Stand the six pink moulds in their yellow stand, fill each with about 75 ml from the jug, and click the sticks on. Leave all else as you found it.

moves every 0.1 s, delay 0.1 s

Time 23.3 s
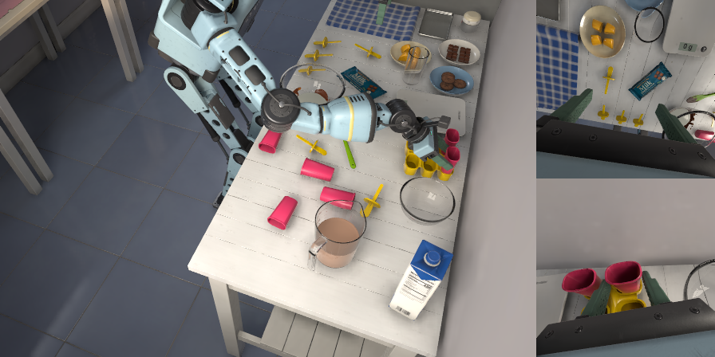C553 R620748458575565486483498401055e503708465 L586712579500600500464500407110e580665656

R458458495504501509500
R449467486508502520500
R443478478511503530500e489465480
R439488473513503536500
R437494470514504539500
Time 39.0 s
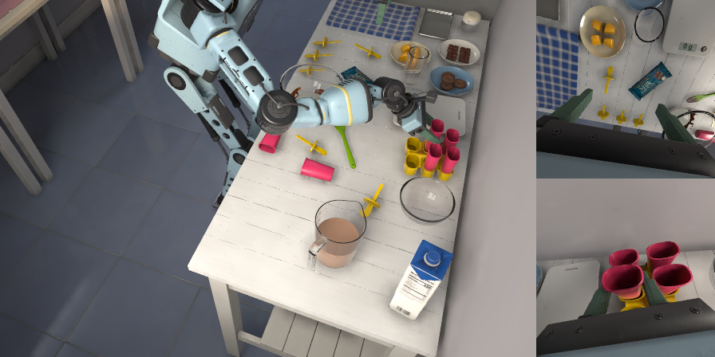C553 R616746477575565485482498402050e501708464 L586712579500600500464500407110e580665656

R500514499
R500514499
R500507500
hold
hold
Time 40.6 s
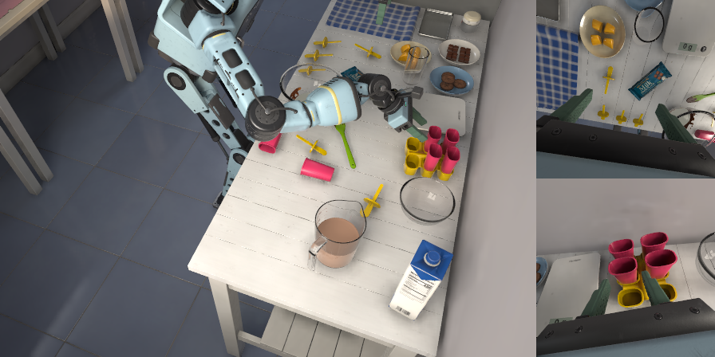C553 R604740478575565486482499402055e492707457 L586712579500600500464500407110e580666656

R444482501526511505500e457488477
R441487500530513506500e452488479
R440492500531515508500e449486482
R439494500532516510500
R439497500531517512500
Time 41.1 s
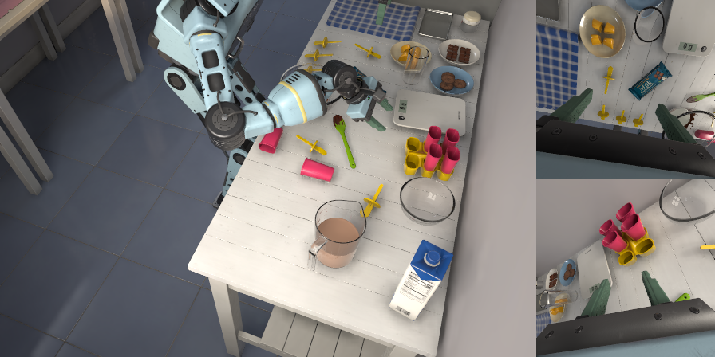C553 R571730479566575506457544421055e462698444 L586712579500600500464500407110e580665656

R438499499530517514500
R438500499530518515500
R438501499529518516500
R438502499528519518500
R439503499527520520500
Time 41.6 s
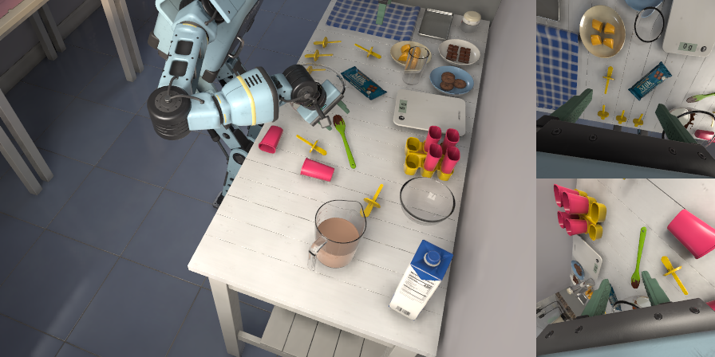C553 R540730478552581527427558465055e438682441 L586712579500600500464500407110e580665656

R440505499526520522500e465450513
R442507499524520523500
R445511500522519524500
R450516502520518525500
R460522503516515521500
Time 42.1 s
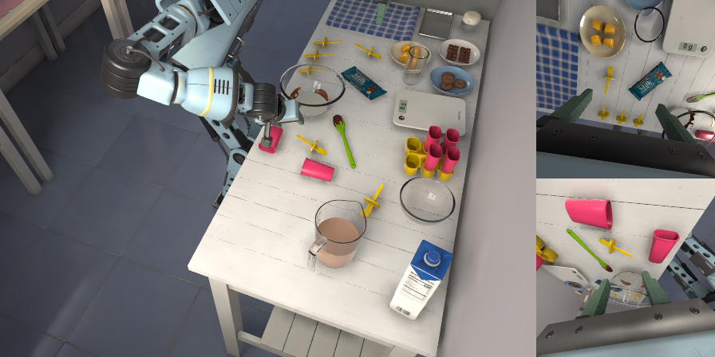C553 R508733478532581548405527518055e420657447 L586712579500600500464500407110e580666656

R472527504510509514500
R485526504505504507500
R495521504
R499511503
hold
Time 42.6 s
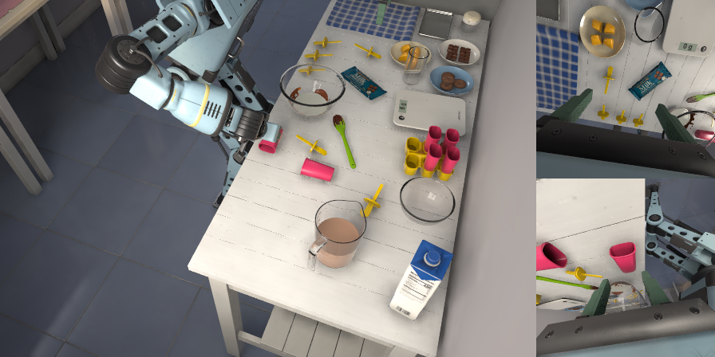C553 R495746480522578558407500536055e421657447 L586712579500600500465500407110e580666656

R500500500
hold
R500502500500500500511
R502512505
R503523510
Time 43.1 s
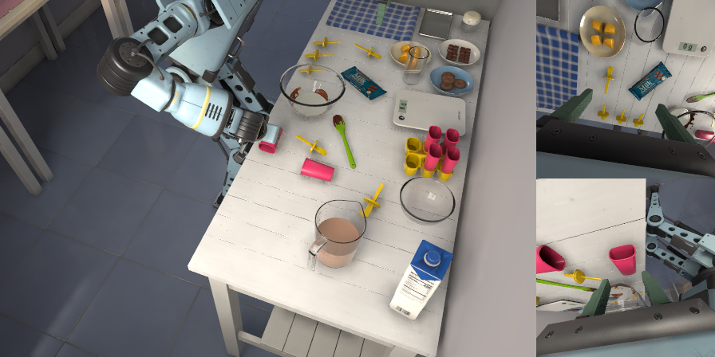C553 R495747481522579558407500536062e421657447 L586712579500600500464500407110e580665656

R503529513499499501500
R504529513
R504525511500500500500
R503519508
R502511504
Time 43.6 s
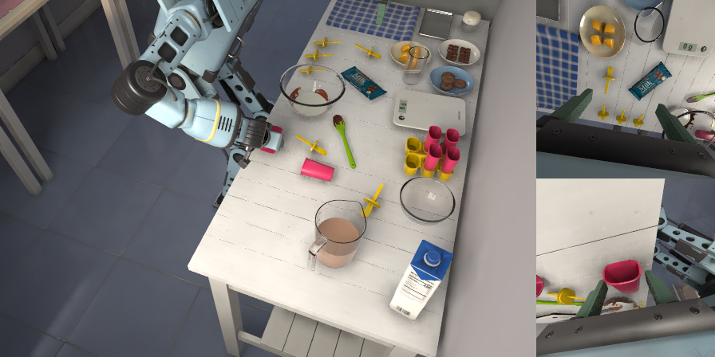C553 R497762487521579558406499535066e426669444 L586712579500600500464500407110e580665656

hold
hold
hold
R500500500500500500481
hold
hold
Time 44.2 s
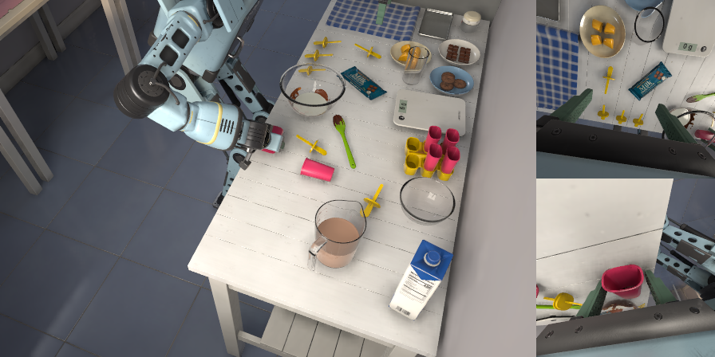C553 R497763488521579558406500535056e427672443 L586712579500600500464500407110e580665656

hold
R500498500
R500487500500500500495
R501473499
R505458499
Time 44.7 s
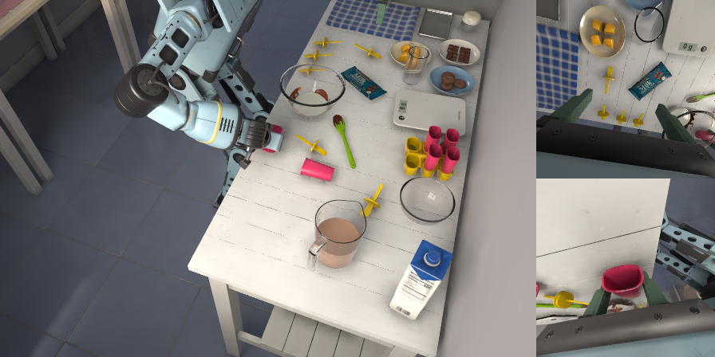C553 R497761488521579558406500535050e426670443 L586712579500600500464500407110e580666656

R510448498499499499500
R521447495496495493500
R533453493492491487500
R543463490487486480500
R549474488482482476500
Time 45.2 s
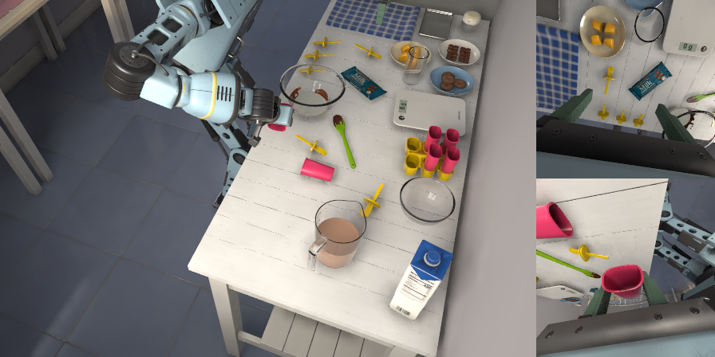C553 R506735486525581553405511528050e423660446 L586712579500600500464500407110e580665656

R552483488478481475500
R552489488477481476500
R552493487475481477500
R552497486473481478500e533537495
R552499486472481481500e536534497
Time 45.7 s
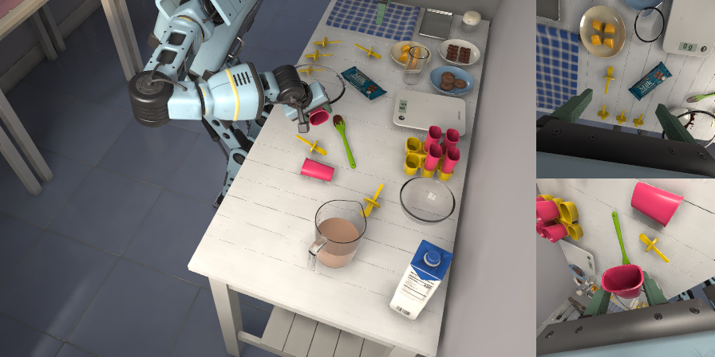C553 R534726479546582534418554480050e434678441 L586712579500600500464500407110e580665656

R553500487471481483500
R553502487470482484500
R553504486468482486500
R553505486467483488500
R554507486466484489500
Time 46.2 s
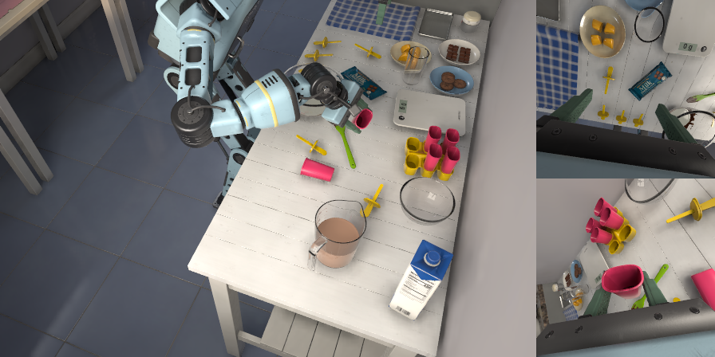C553 R563726472564576510454548426050e456695442 L586712579500600500464500407110e580665656

R555511486465485491500e542515511
R554514486468487493500
R548517488478491496500
R539521491490496499500
R528521493497499500500
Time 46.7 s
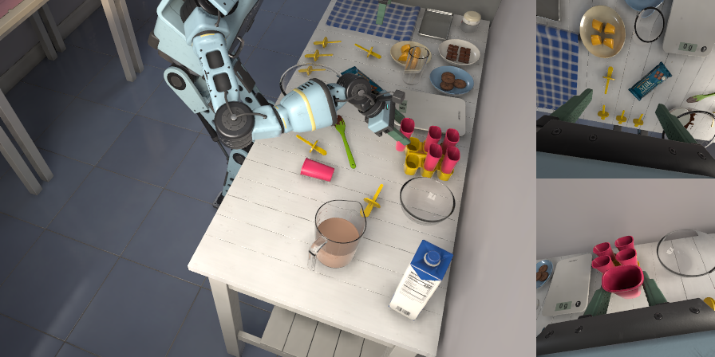C553 R594733464575564487482502402050e481705451 L586712579500600500464500407110e580665656

R517517496
R507510498
R502504499500500500500
hold
R499501500
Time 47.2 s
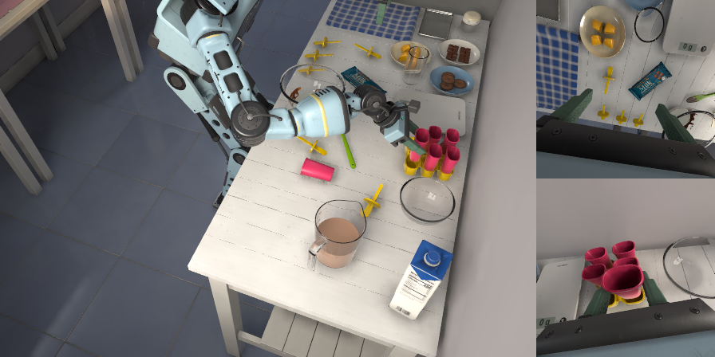C553 R601739462575564486482500402050e485707453 L586712579500600500464500407110e580665656

R499502500
R499507501499500501500
R499512502
R499515501499500501500
R500515500
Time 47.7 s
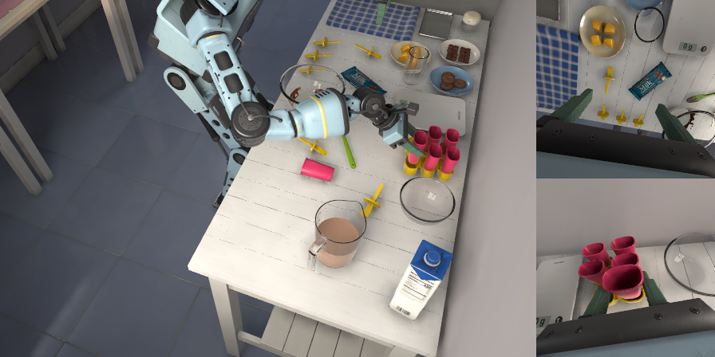C553 R601742463575565486482499402050e485708454 L586712579500600500464500407110e580665656

R500515500
R500514500
R500514500
R500513500
R500508500
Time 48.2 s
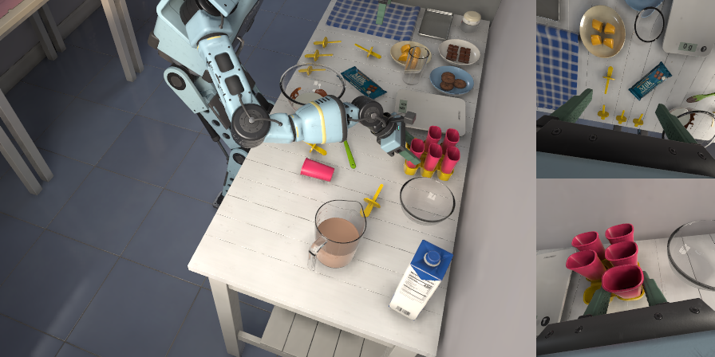C553 R601751463574565486482499402050e485711455 L586712579500600500464500407110e580665656

hold
hold
R500501500500500500510
R500501500500500500505
hold
hold
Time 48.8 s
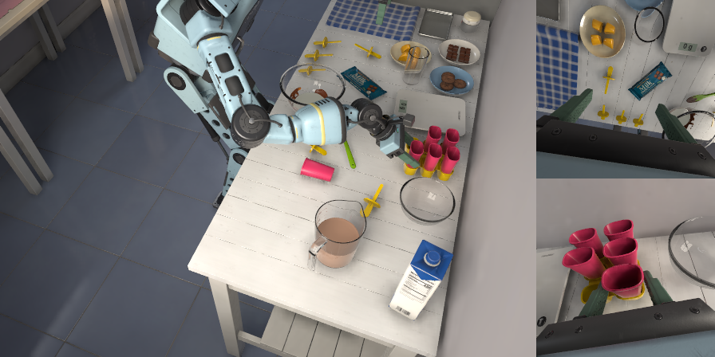C553 R601752463575565486482499402059e484712456 L586712579500600500464500407110e580666656

R495494501
R484486503e487491490
R474474504499499501500
R466462504
R462461504492493503500
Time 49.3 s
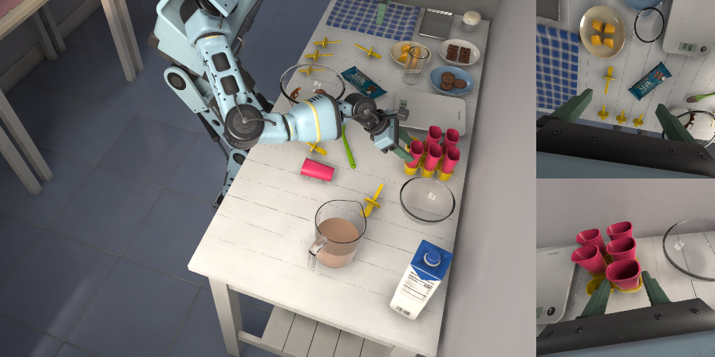C553 R594745464575565485482498402055e479709452 L586712579500600500464500407110e580665656

R461469503480483507500
R462479501472475510500
R464487500471473511500
R465491499471472511500
R466494499472472511500
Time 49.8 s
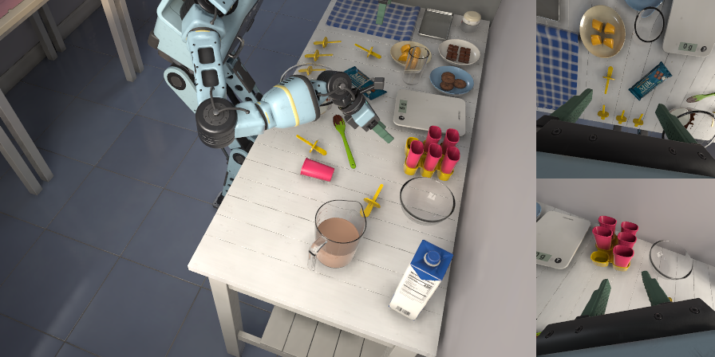C553 R574730465571569484516463409055e464695443 L586712579500600500464500407110e580665656

R468496498472472511500
R469498498473472511500
R469499498473471511500
R468499498474470511500
R469500498475471511500
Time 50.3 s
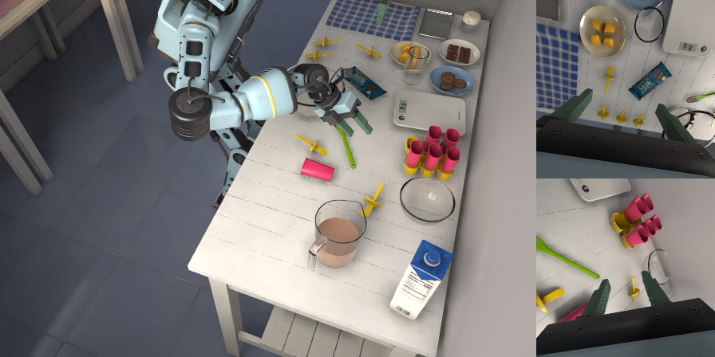C553 R556728464565575483565435461055e451685440 L586712579500600500464500407110e580665656

R469501498475470511500
R471503498475469511500
R471503498475469511500
R472505498476469512500
R472507498477468512500
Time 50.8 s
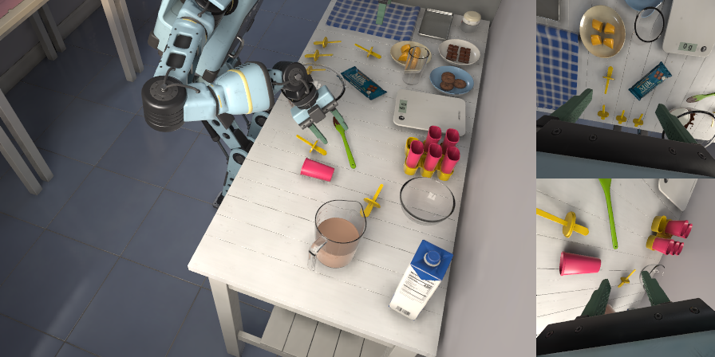C553 R539729463558579482579449533055e438677440 L586712579500600500464500407110e580665656

R474510497478467512500
R476512497478468512500
R480517497480471511500
R485525497485476509500
R492527497491484505500
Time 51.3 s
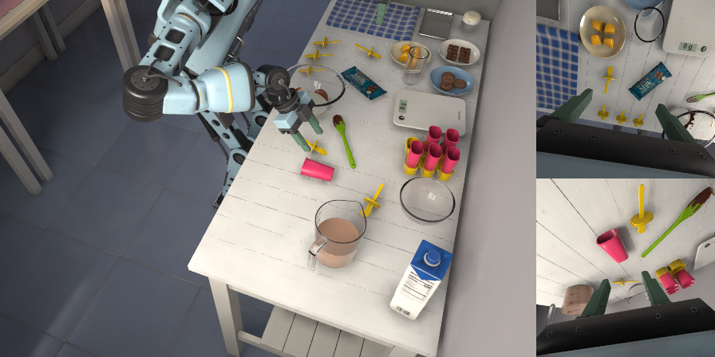C553 R525735461551584480549490586055e428672443 L586712579500600500464500407110e580665656

R498525497496493502500
R500518499
R501508500
hold
R500500500
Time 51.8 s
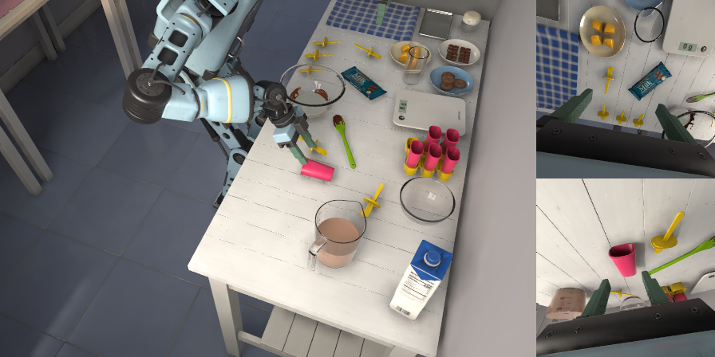C553 R524746460549585481536500593055e429674442 L586712579500600500464500407110e580665656

hold
R502506500500500500511
R505518499
R507527498
R508531498
R508529498
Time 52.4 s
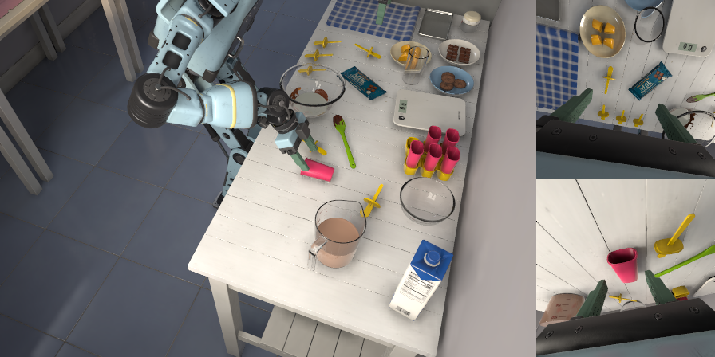C553 R526754459549585481536500593066e434680441 L586712579500600500464500407110e580665656

R507523498
R505515498
R502506499
hold
hold
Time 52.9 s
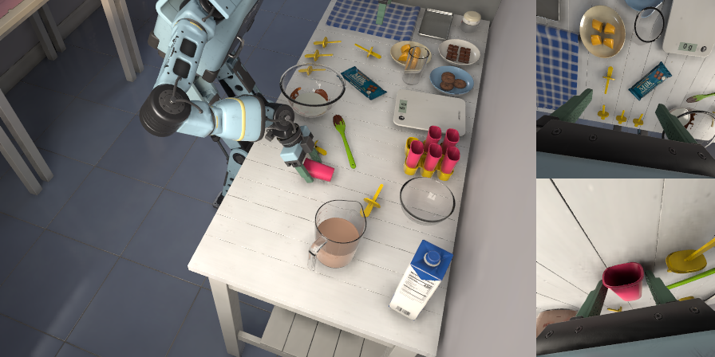C553 R529763458550585481536500593066e438684441 L586712579500600500464500407110e580665656

hold
R500500500500500500481
hold
hold
hold
R500498500
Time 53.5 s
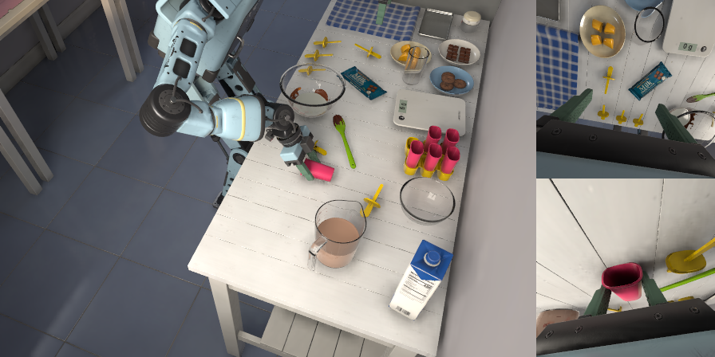C553 R529763459550585481536500593050e438684441 L586712579500600500464500407110e580665656

R500487500500500500496
R501472500
R505456501
R509446502501502500500
R516448505506510496500
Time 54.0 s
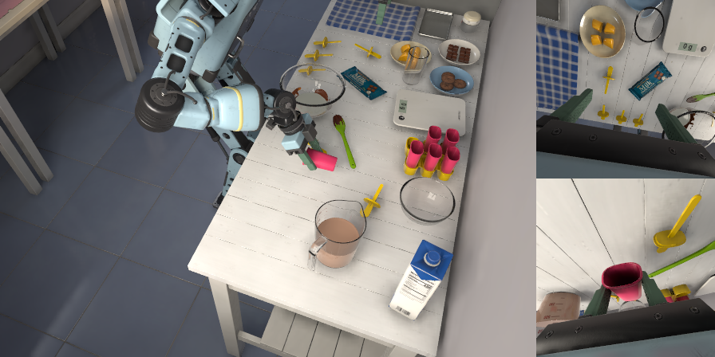C553 R530749459550585481537500593050e435680441 L586712579500600500464500407110e580665656

R523453508512519492500
R526466509517526490500e519501496
R527477509520529488500
R528484508522530487500
R528490509523531487500
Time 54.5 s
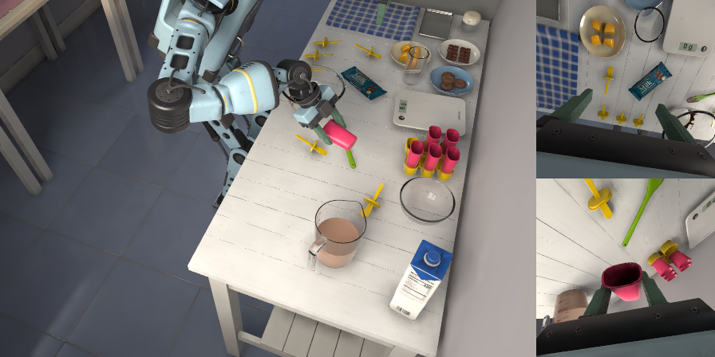C553 R543729463556581482568467565050e442679440 L586712579500600500464500407110e580665656

R528493509523530487500
R528495509524529487500
R528496509525529488500
R528498509525529488500
R528499509525528488500
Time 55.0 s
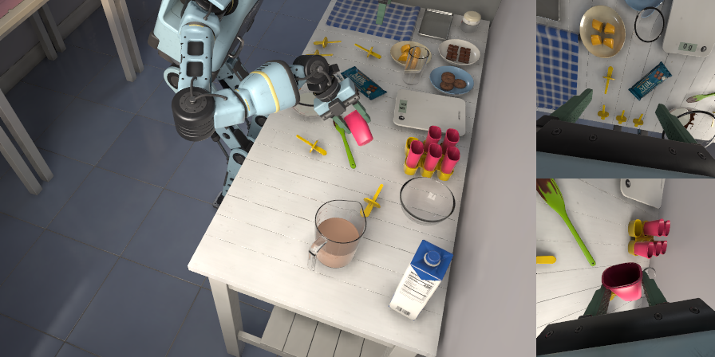C553 R558725469565574483575434499050e455685440 L586712579500600500464500407110e580665656

R529500509526527488500e522515504
R529501509527526488500
R528501509528526488500
R528502509529526488500
R529503509529525488500
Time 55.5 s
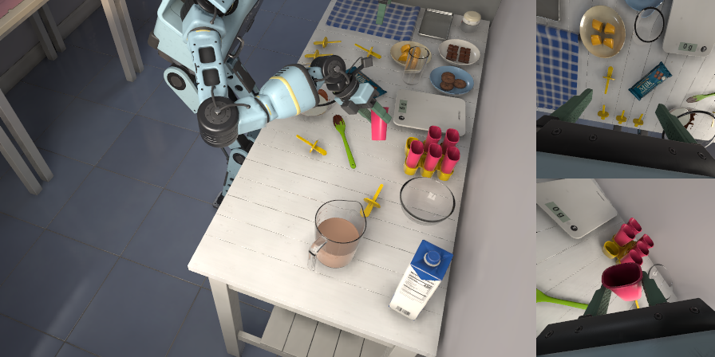C553 R575726474573567484538442428050e469698444 L586712579500600500464500407110e580665656

R530504509529524488500
R531506508529523488500
R532508507530523488500
R533510507529521489500e520527521
R534515506522515492500e521521521
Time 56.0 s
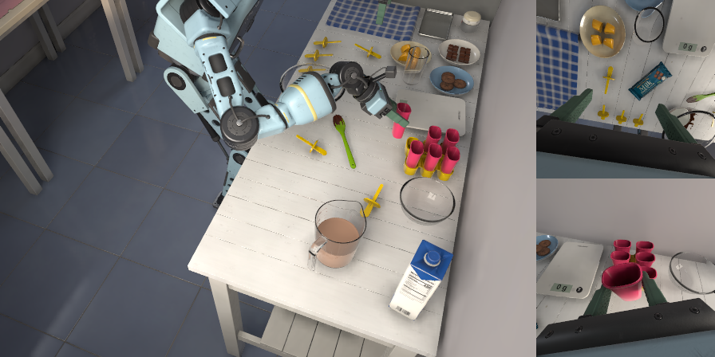C553 R591730478580559486495483402050e478710452 L586712579500600500464500407110e580665656

R533519504513509495500
R526519501
R517516499
R508509499
hold
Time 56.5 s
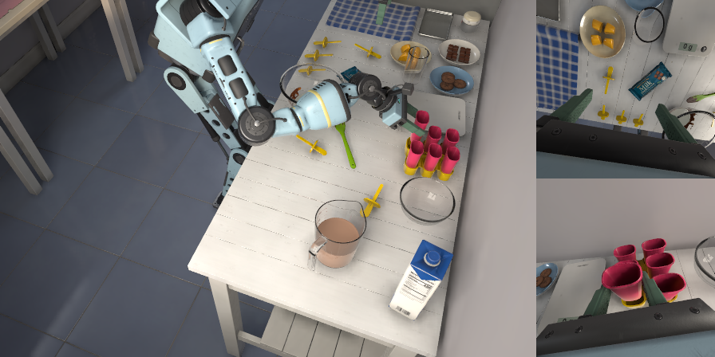C553 R605739479581556486482500402050e488718462 L586712579500600500464500407110e580665656

R500501500500500500500
hold
R500501500
R499506500500500501500
R499511501500500502500
R499514501
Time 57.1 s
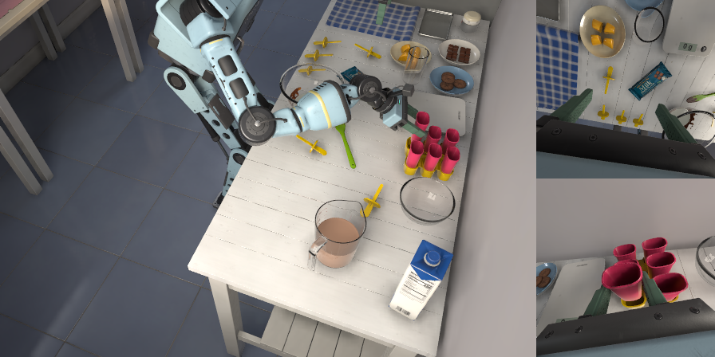C553 R605740479581557486482500402050e488719463 L586712579500600500464500407110e580665656

R500514500
R500515499
R500514499
R500513500
R500512500
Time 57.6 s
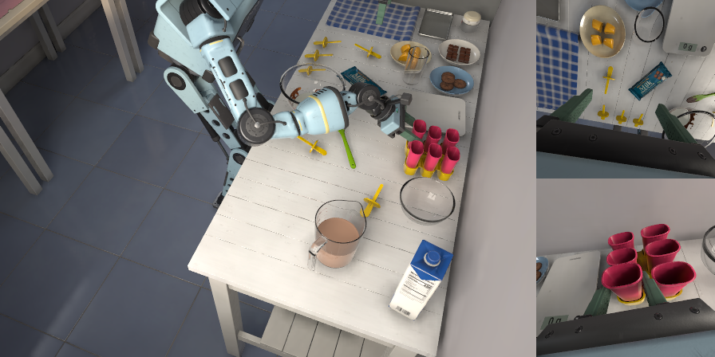C553 R605748479581558486483500402050e487722464 L586712579500600500464500407110e580665656

R500508500
hold
hold
R500500500500500500510
R500500500500500500505
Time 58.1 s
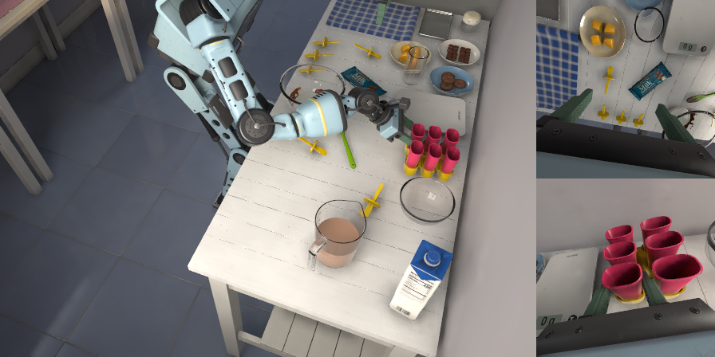C553 R605751479581557486483500402050e487723465 L586712579500600500464500407110e580665656

hold
hold
R494496501 L502497495499498500500
R484488502 L505493487498495500500
R473478501e480491483 L508492475494488500500
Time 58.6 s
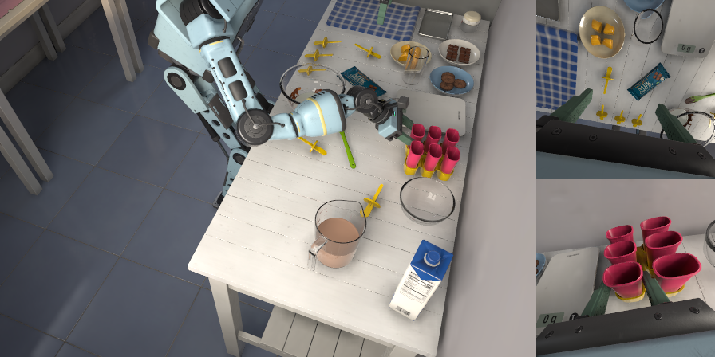C553 R603750480581557486483500402055e486723465 L587711578500600499467499406110e580665655

R464467497 L511495464489477501500
R458464489500502500500 L514499457485470503500
R453470479499505499500 L516501453483467505500
R451478469498507498500 L517502451483467507500
R450484462498509497500 L517502450483467509500e501510479
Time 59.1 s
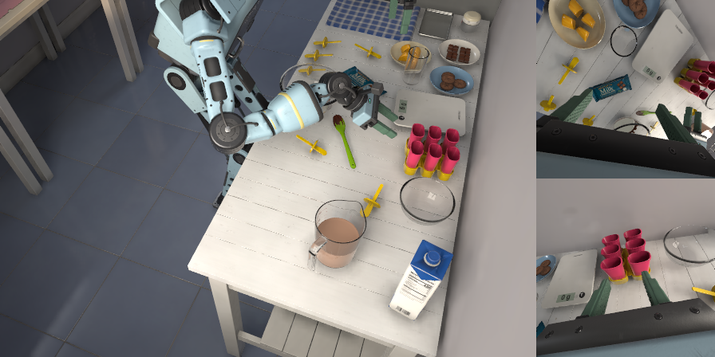C553 R581734473581556481478499403055e470716453 L594710556500597475516476404110e582668646

R451489459498510497500e447469481 L517502450483468511500e500511479
R452492459498509497500e447461484 L517502450482469513500e500514477
R452494458498509497500e447453487 L518503450482470515500
R451496456498510497500e452443491 L518503449482470517500
R453497456498510497500 L517503450483472519500
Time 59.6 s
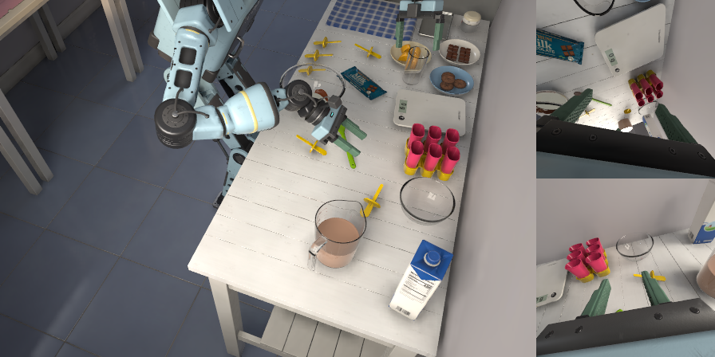C553 R551728448579549463459497409055e437691443 L605711526501583444576463447110e581676630

R453498456498509496500 L517503451482473520500
R453499456498509496500 L517504453482474522500
R453499455498509496500e487439509 L516503454482476524500
R454500454498510496500e486459511 L515503459483479523500
R454501453498511495500e488471510 L512503466486482521500
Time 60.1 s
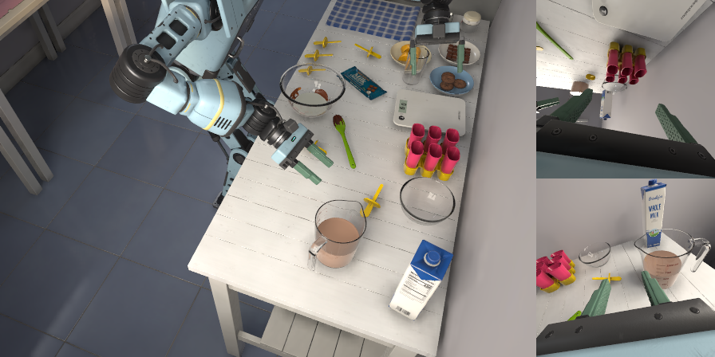C553 R529727426575542450446497416055e427660444 L613712503501564423599489493110e578685616

R456503452498510495500 L509502474489487516500
R457507451498510495500 L507506481493492510500
R463511454498510495500 L505506488497496504500
R474515459498508496500 L502501494499499501500
R486519467498505497500 L501500499
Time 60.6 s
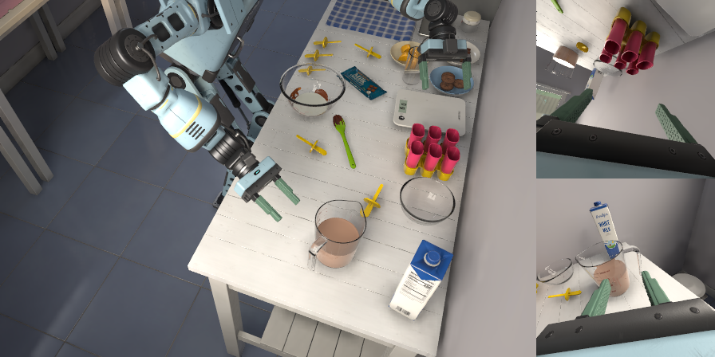C553 R506731398568532434431500428055e422654447 L617714492503553415599511510110e571688602

R497519479
R502514490500501500500
R502506497
hold
R500500500
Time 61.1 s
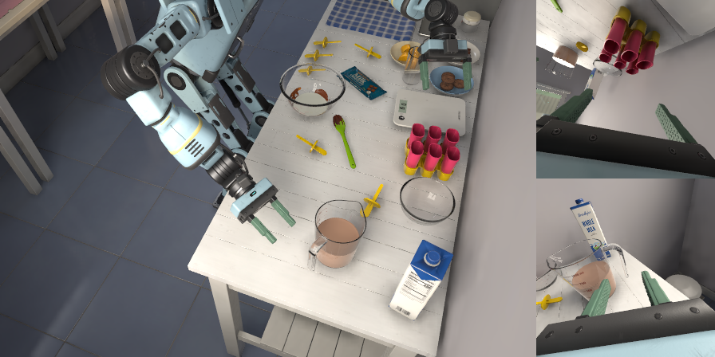C553 R505737392567531433429500429055e423660445 L617714492503553415599511510110e571688602

hold
R505502496500501500473
R514504488500502500500
R521507482500503500500
R524509479
R524510477
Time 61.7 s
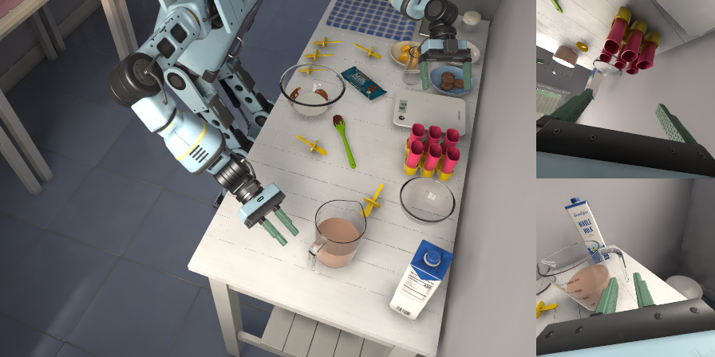C553 R511739388565531431427500431028e425666444 L617714492503553415599511510110e571688602

R523509476
R520508479
R516507484
R510505490
hold
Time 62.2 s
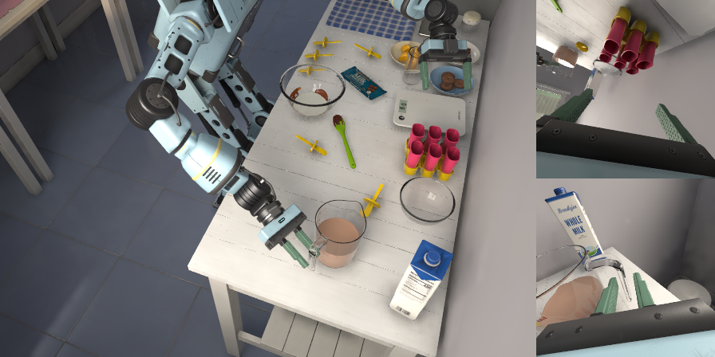C553 R523744376565531430427500432028e432682442 L617714492503553415599511510110e571688602

R500500499
hold
hold
R500500500500500500472
hold
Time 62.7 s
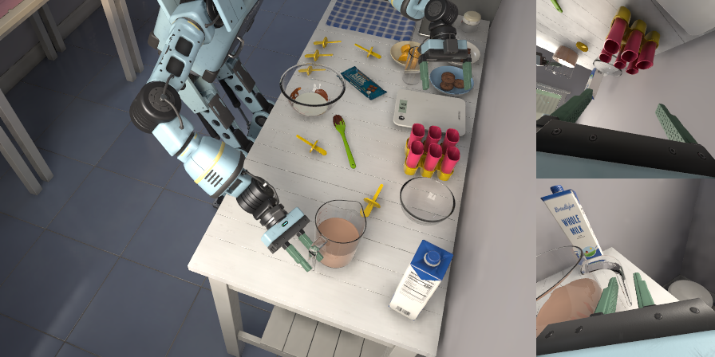C553 R523744375565531430427500432027e432683442 L617714492503553415599511510110e571688602

hold
hold
hold
hold
R499496500
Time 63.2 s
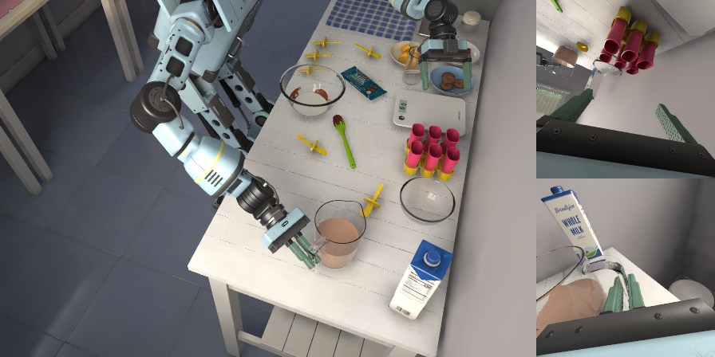C553 R523744375565531431427501432010e432683442 L617714492503553415599511510110e571688602

R499490500
R500482499
R501474499
R501471501
R500476501502500496500
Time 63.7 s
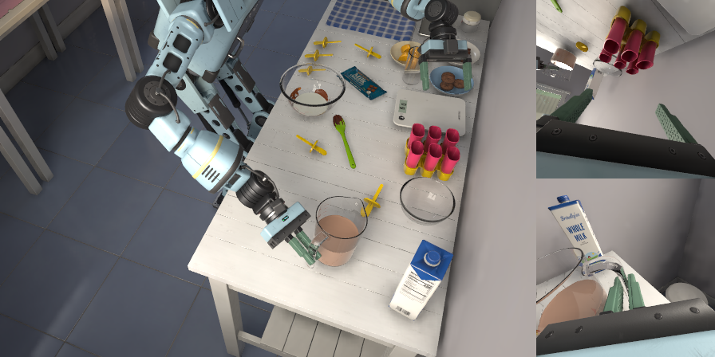C553 R523737375564532430427498432010e431678442 L617714492503553415599511510110e571688602

R501484501
hold
hold
hold
hold
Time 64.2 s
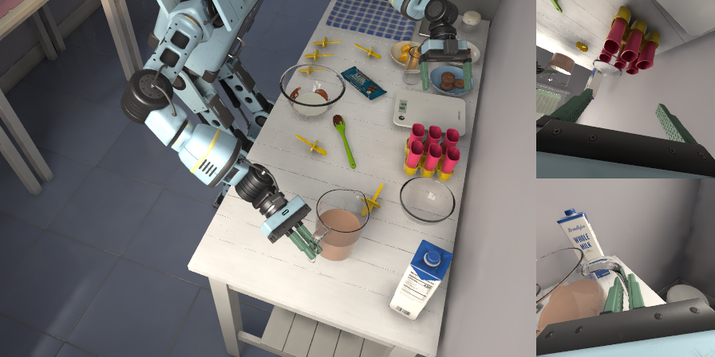C553 R523732375565531430427499432010e429674442 L617714492503553415599511510110e571688602

R500497501502500498500
R500496501
hold
hold
hold
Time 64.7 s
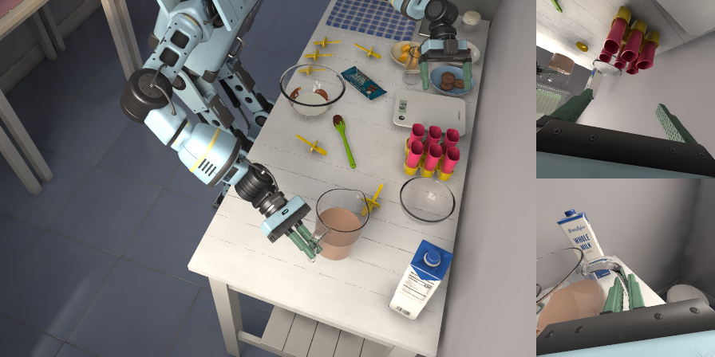C553 R523732375565531430427499432010e429674443 L617714492503553415599511510110e571688602

R508493504503499496500
R517488506505498494500
R527487507504494495500
R534489506502490497500
R540490507501487498500
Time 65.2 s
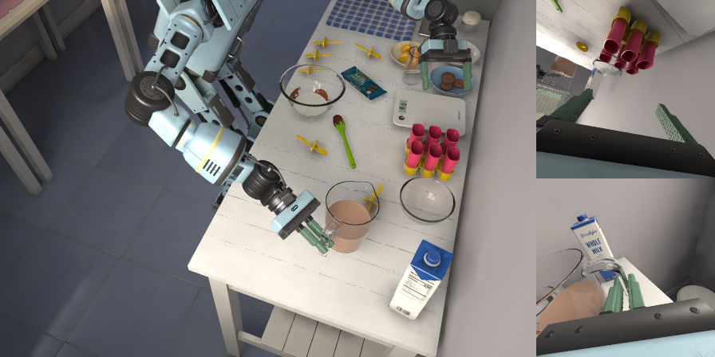C553 R534728377572531438433504426010e432678442 L617714492503553415599511510110e571688602

R543489507501486497500
R539490508501487497500
R531491507501490498500
R527491506502491498500
R527491507502491498500
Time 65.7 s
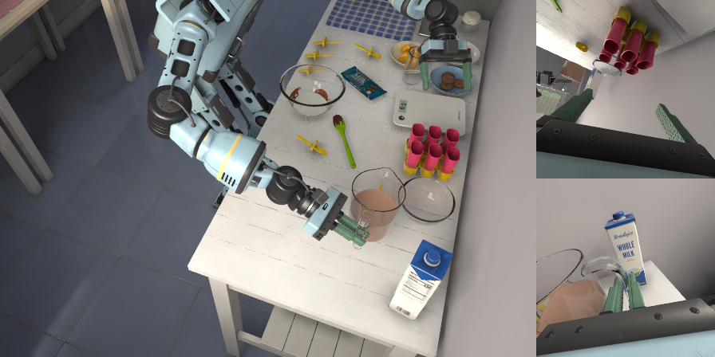C553 R551725380583530453450504414010e440685441 L617714492503553415599511510110e571688602

R527492507502491498500
R527492507502491499500
R528491507501491499500
R534488510499489499500e533488498
R539486514496487500500e537488500
